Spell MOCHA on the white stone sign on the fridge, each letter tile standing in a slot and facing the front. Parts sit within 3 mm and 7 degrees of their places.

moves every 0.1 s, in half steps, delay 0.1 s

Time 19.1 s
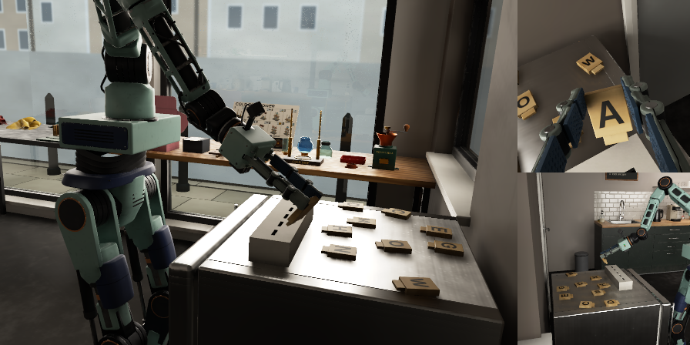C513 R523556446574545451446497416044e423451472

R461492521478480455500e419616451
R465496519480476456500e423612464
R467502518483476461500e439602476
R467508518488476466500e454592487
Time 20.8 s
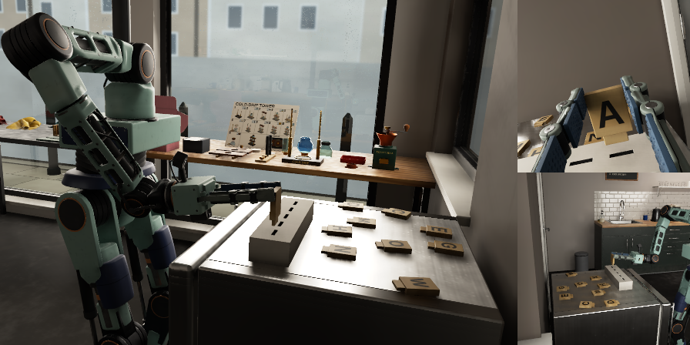C513 R508559455595484473473500404044e398495459

R500508500
R500508500
R500510500
R500510500
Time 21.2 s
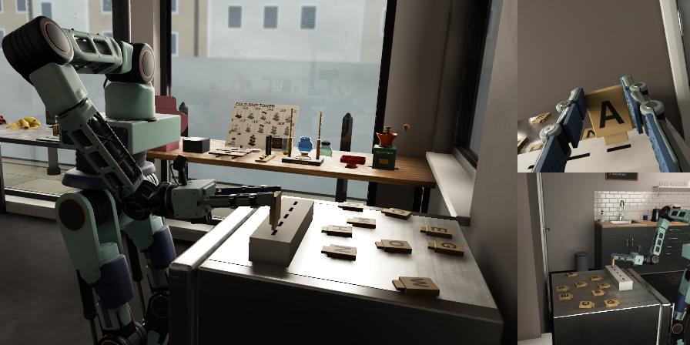C513 R508562454595485472472500404044e398496459

R500508500
R500508500
R500510500
R500510500
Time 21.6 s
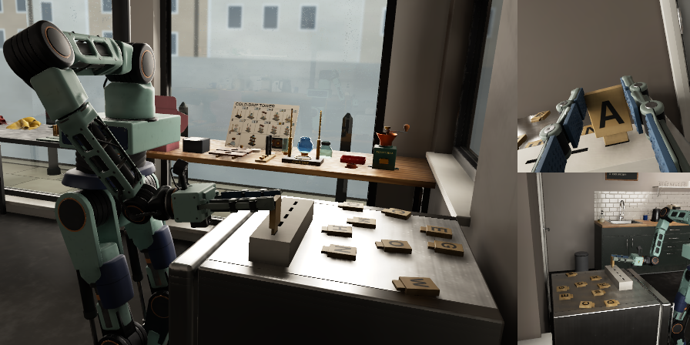C513 R508564454595485472472500404044e399498459

R500510500
R500510500
R500510500
R500510500
